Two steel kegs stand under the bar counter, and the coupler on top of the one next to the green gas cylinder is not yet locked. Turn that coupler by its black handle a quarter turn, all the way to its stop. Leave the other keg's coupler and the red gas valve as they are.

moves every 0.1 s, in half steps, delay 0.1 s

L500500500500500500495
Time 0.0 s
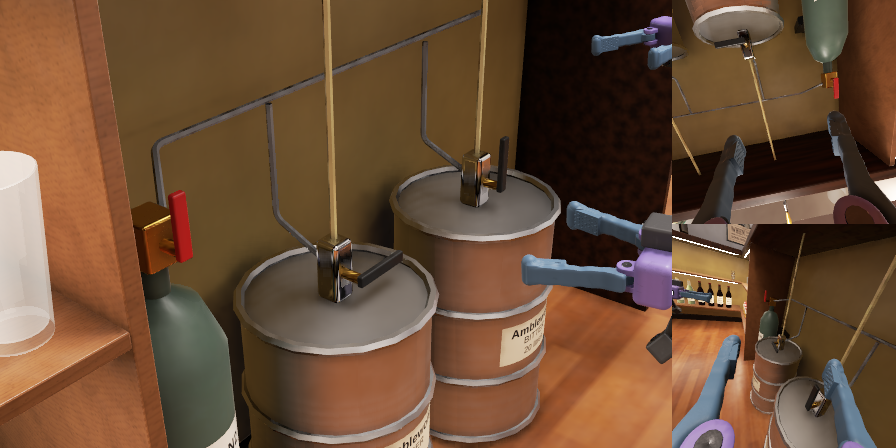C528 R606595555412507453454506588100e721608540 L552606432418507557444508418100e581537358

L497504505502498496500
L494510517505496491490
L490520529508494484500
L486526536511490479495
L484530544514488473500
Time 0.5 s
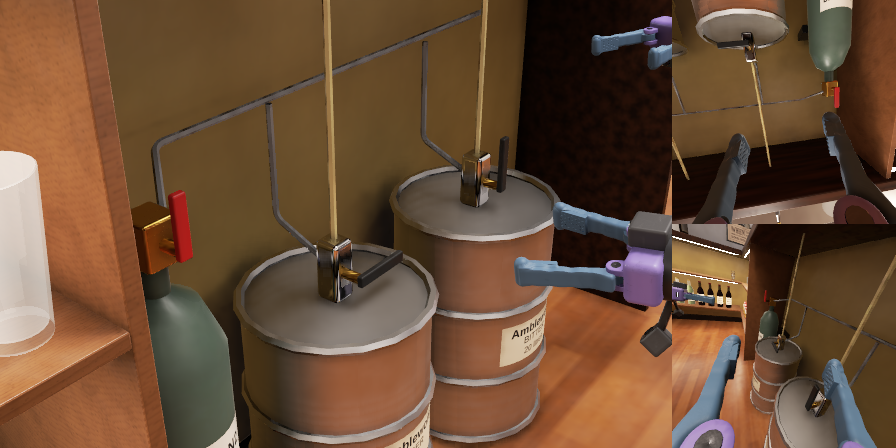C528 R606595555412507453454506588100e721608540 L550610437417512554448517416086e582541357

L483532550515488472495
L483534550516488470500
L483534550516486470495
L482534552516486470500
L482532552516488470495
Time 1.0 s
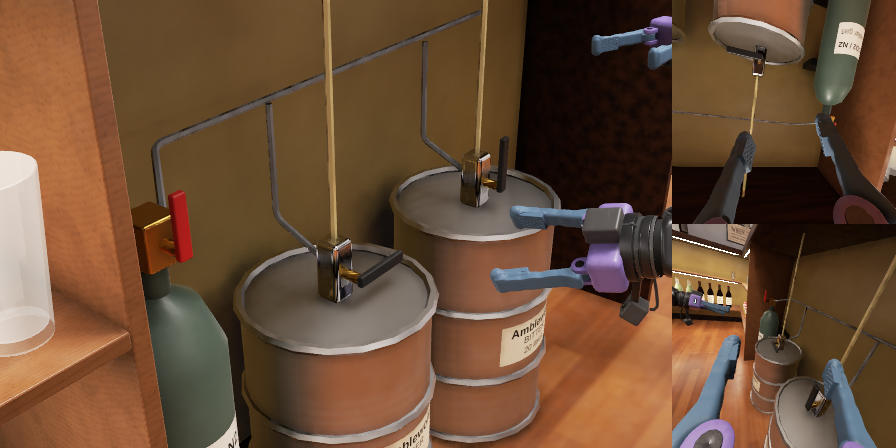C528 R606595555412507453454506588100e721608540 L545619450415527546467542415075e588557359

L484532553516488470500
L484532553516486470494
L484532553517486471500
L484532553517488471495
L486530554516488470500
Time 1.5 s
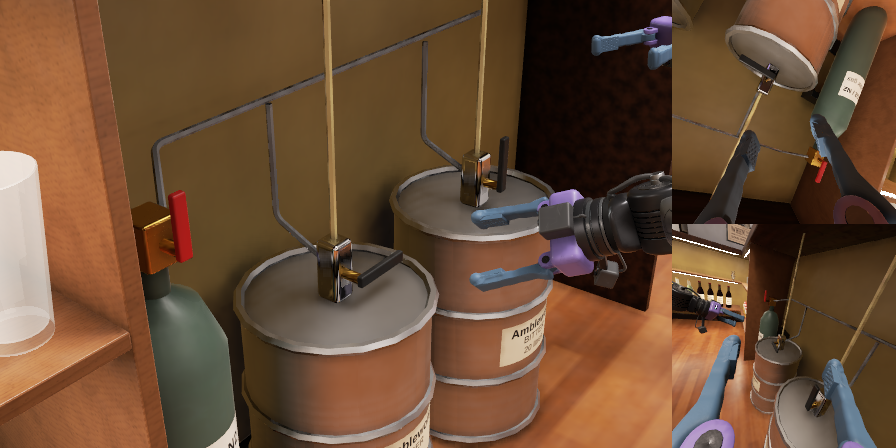C528 R606595555412507453454506588100e721608540 L540628465419543541493562422060e591574367

L485528555516486470495
L485528555516486470500
L487526556515486472495
L486524558515486472500
L485524560517486471495
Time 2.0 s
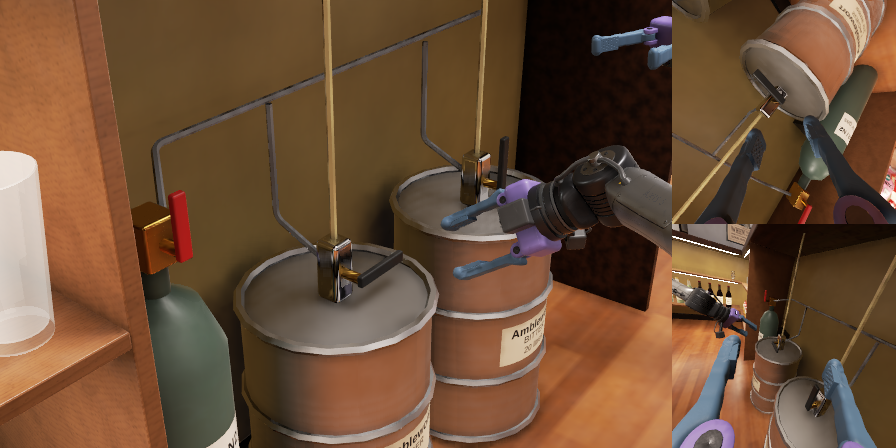C528 R606595555412507453454506588100e721608540 L536636481428558538521571433049e590586381

L486520562517486471500
L487516565516486472500
L481516560515486474500
L474518552514490478500
L474520538511494483500
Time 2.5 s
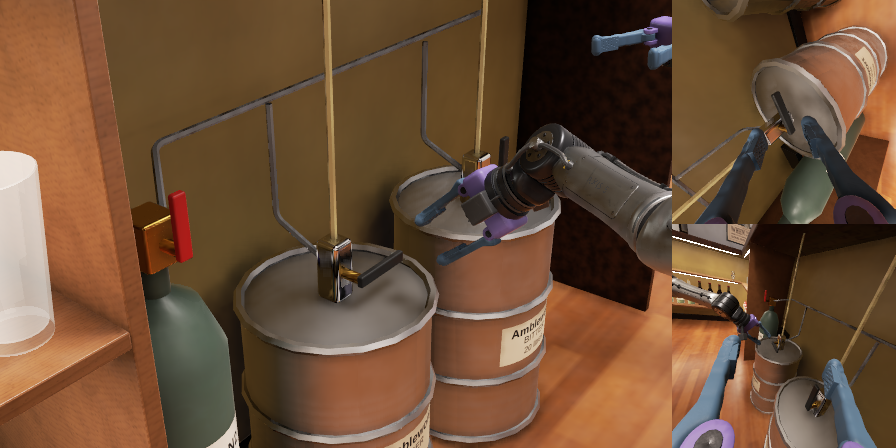C528 R606595555412507453454506588100e721608540 L530641498439569540548572450044e588593399

L480520521508496488500
L490514511505498491500
L496504503502498496500
hold
hold
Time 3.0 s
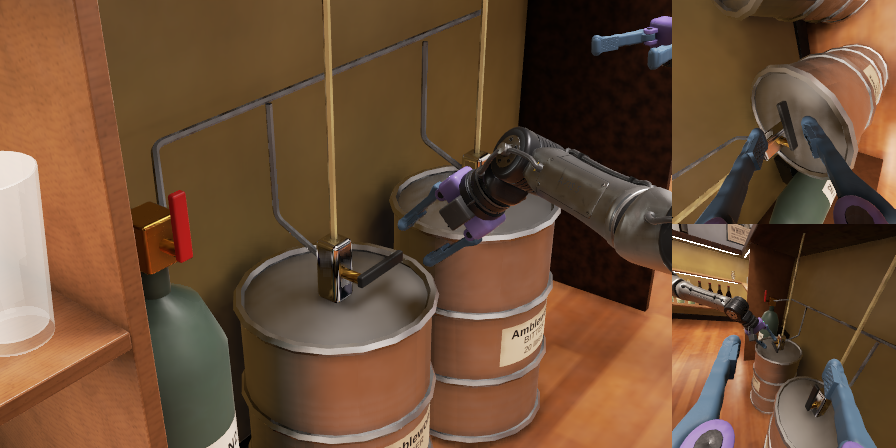C528 R606595555412507453454506588100e721608540 L526645502444571542556570455044e586594405

L497502501
L490512506
L483524516
L476534521
L469538525500502500500
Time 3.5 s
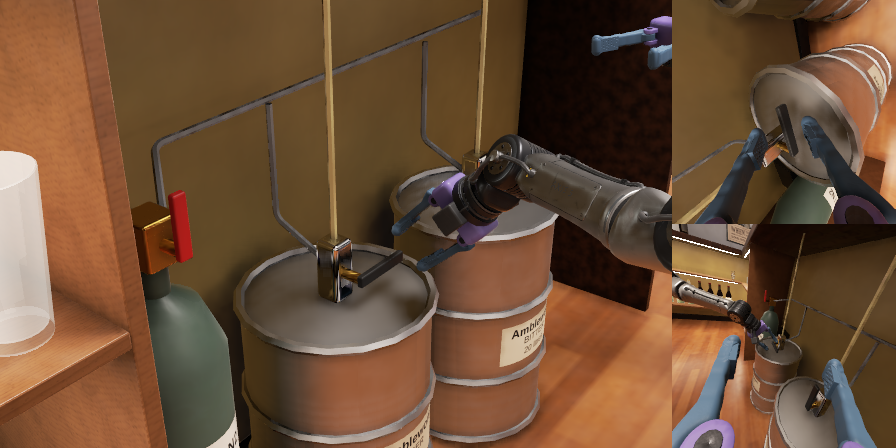C528 R606595555412507453454506588100e721608540 L524649505444571542555570455044e586595408

L470536523
L475530519
L482524513
L488516510
L494508504
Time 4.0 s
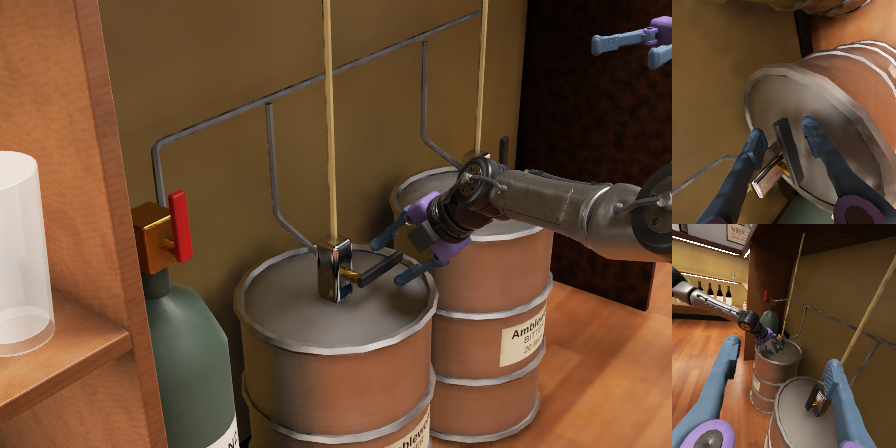C528 R605595555412507453454506588100e721608540 L517657510444571542555570455044e584595418

hold
hold
L500500500500500500466
L500500500
hold
hold
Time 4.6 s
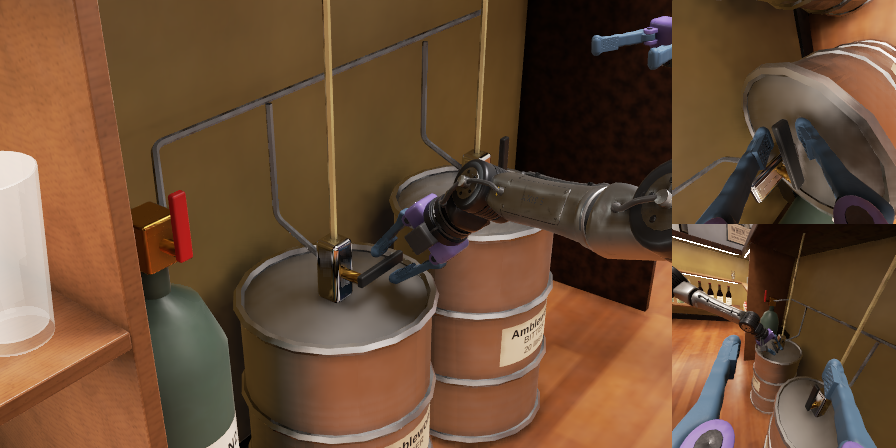C528 R606595555412507453454506588100e721608540 L516658510444571542555570455017e584595420

hold
hold
L499498502499500502497
L499498502499500502497
L500498500500502500497
L500498500500502500497
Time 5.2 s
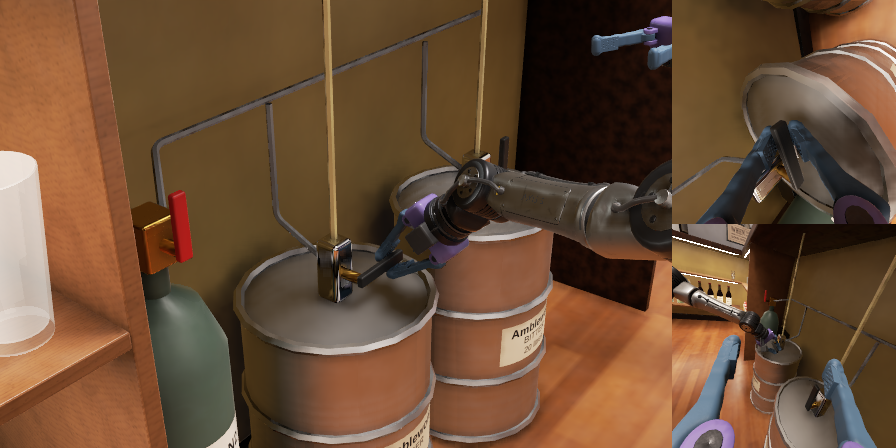C528 R605595555412507453454506588100e721608540 L516658510444572542556570455013e584595420

L500498500499500502497
L500498500499500502497
L500498500499500502506
hold
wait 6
L499490502505498498500
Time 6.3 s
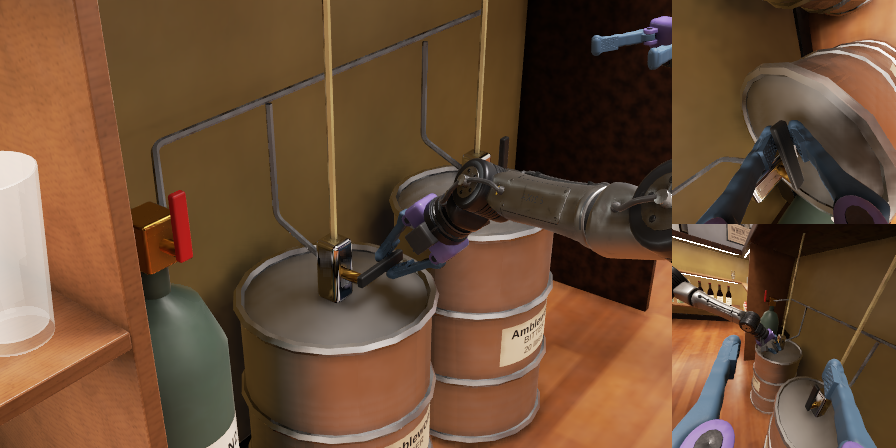C528 R605595555412507453454506588100e721608540 L516658510444572541556570455012e584595420

L499484502510492494500
L498476499514486491500
L498472499514482489500
L497470496517480489500
L496468495520478488500
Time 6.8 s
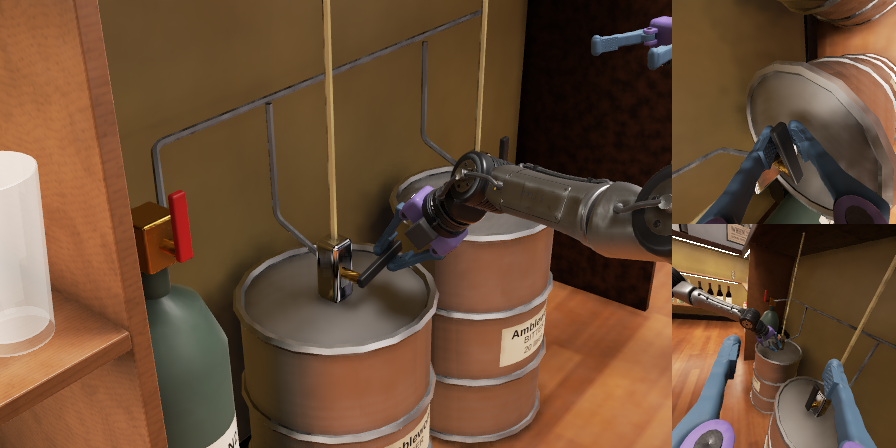C528 R605595555412507453454506588100e721608540 L516654510445572543565569467013e584595419

L495468493521478486500
L494470490519478485500
L492472489519476485500
L493474487519476485500
L491476486519476485500
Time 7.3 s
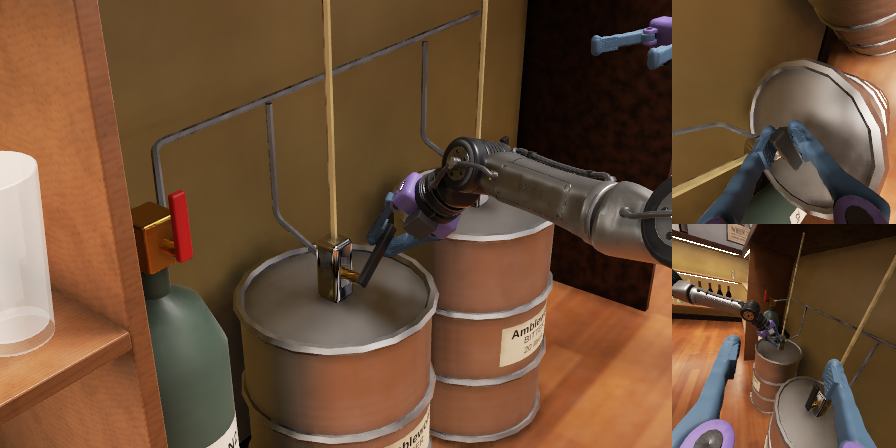C528 R605595555412507453454506588100e721608540 L513648508447572545579561495013e586596417

L492476485519476485500
L492478485519476485504
L492480485519476485500
L493482483518476487500
L492482480516474486500
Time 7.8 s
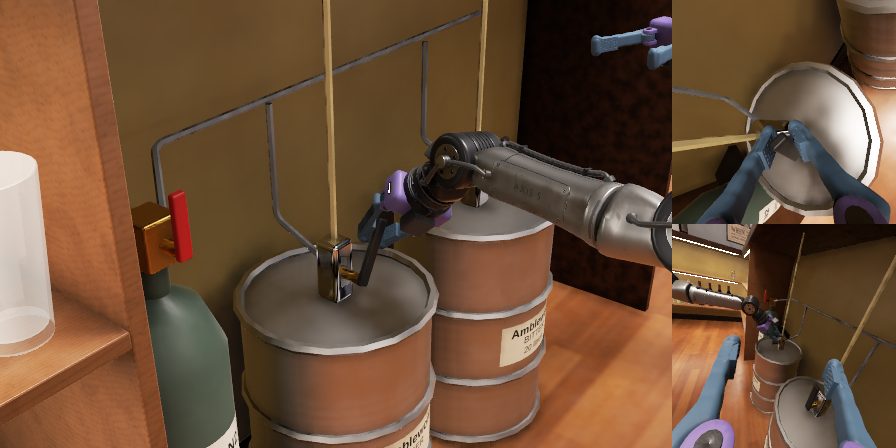C528 R605595555412507453454506588100e721608540 L510643505449572547586546524013e588597416

L492484480517474484500
L493486478517474484500
L491486478517474484500
L491488478515474483500
L492490476515474483500
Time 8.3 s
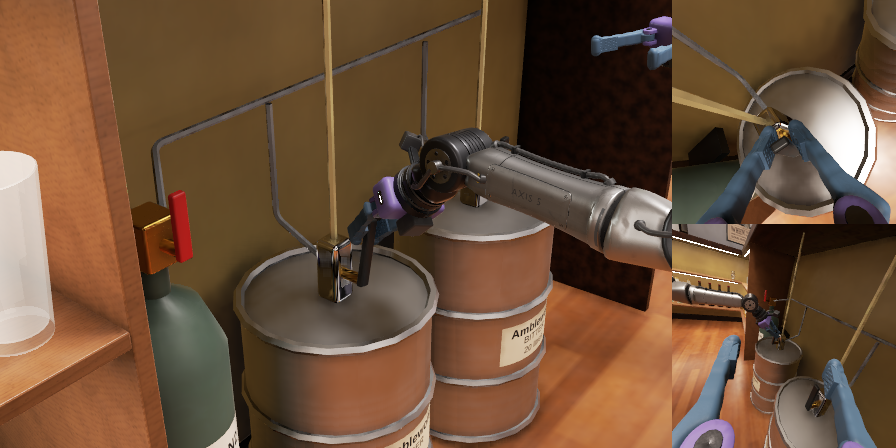C528 R605595555412507453454506588100e721608540 L507641501449571549583526549014e591599417

L492492476515474483500
L494492477514476485500
L494494477511480488500
L498494479507484490500
L498496479502488492500
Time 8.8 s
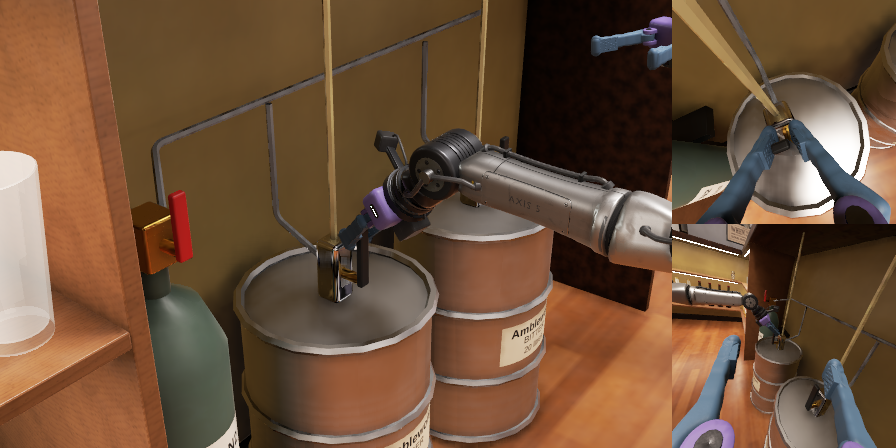C528 R605595555412507453454506588100e721608540 L504641499450570551574504567014e593600419

L498496479500492496500
hold
hold
L500496478496498500537
hold
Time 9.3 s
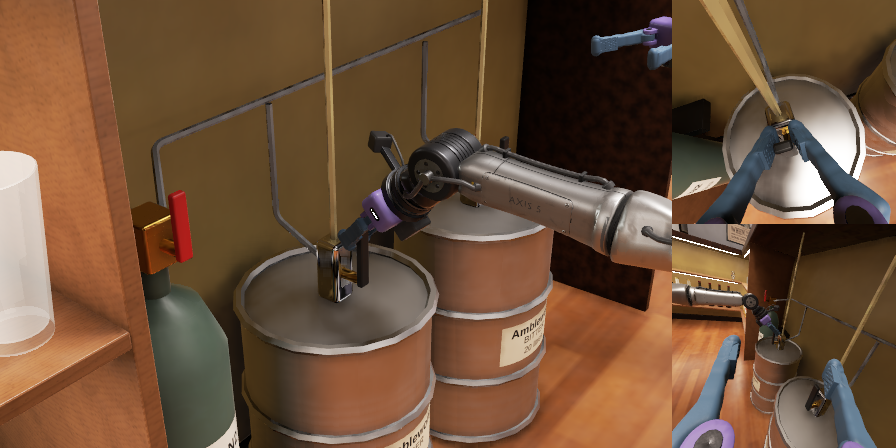C528 R605595555412507453454506588100e721608540 L504640499450570551570498572013e593601420

hold
L503500486496500500500
hold
hold
L505496496
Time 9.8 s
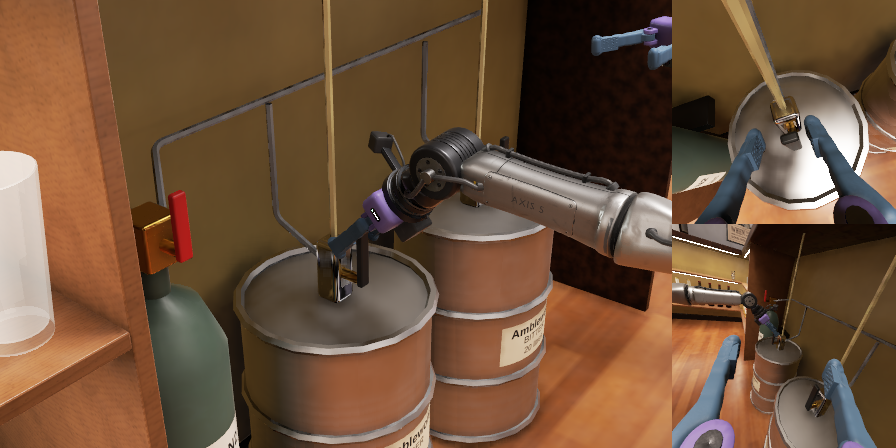C528 R606595555412507453454506588100e721608540 L504640496449571549569500572050e594601418

L510488489
L519476481
L530466473
L537460463
L545456456
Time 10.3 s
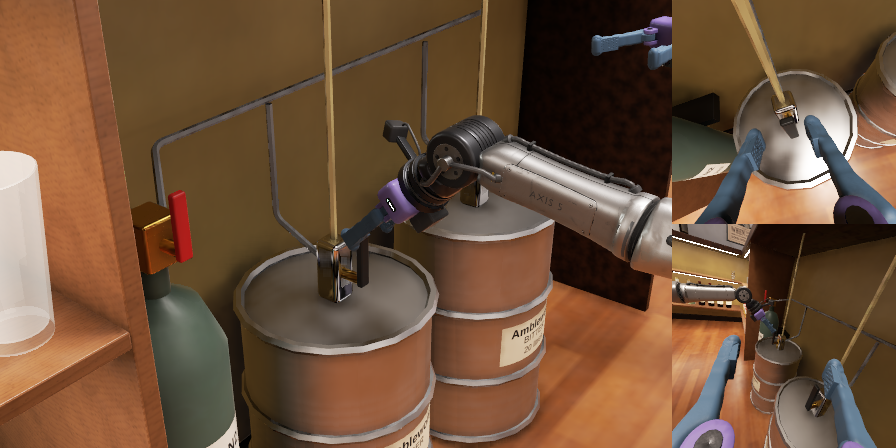C528 R606595555412507453454506588100e721608540 L509634491449571549569500572050e597602413

L548458455
L543468459
L535478466
L526484475
L516490486
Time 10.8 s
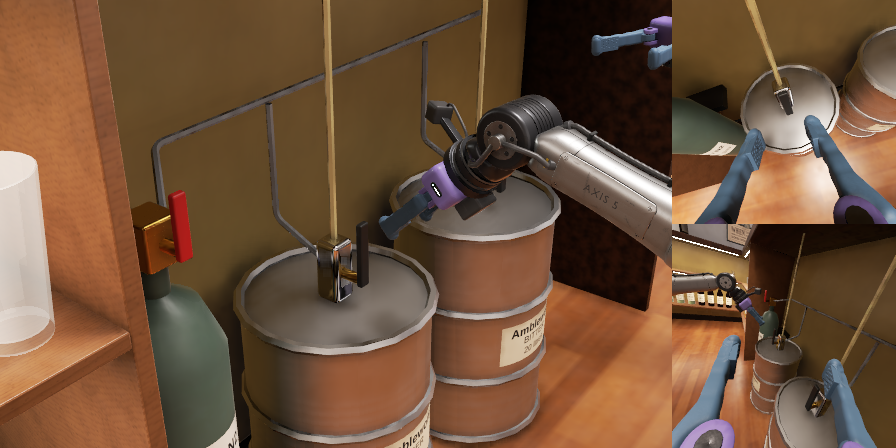C528 R606595555412507453454506588100e721608540 L521624480449571549569500572050e605602400

L507496495
hold
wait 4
L500502500
hold
hold
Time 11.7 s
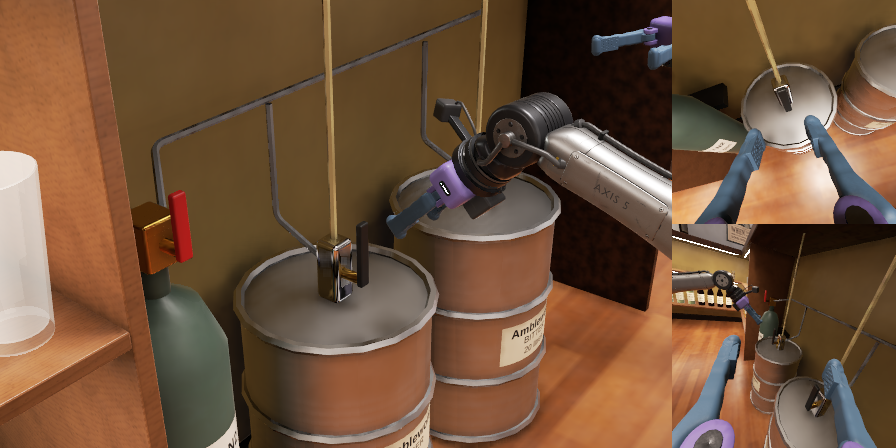C528 R606595555412507453454506588100e721608540 L522624479449571549569500572050e606602397

hold
hold
hold
hold
hold
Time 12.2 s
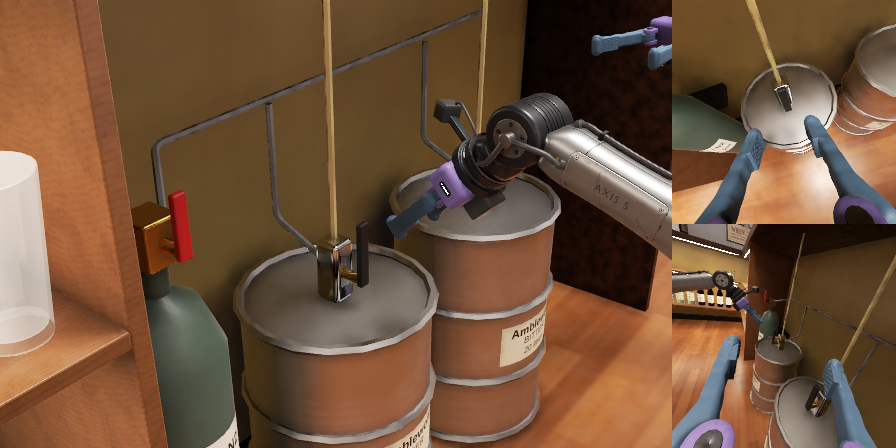C528 R606595555412507453454506588100e721608540 L522624479449571549569500572050e606602397

hold
hold
hold
hold
hold
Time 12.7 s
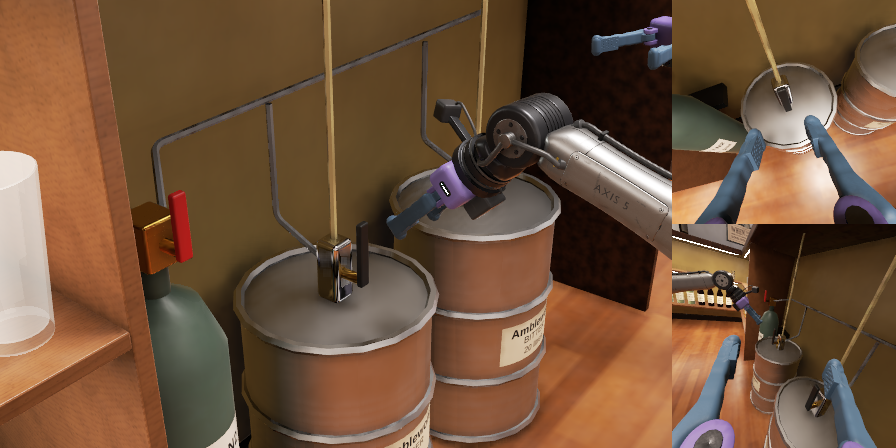C528 R606595555412507453454506588100e721608540 L522624479449571549569500572050e606602397

done
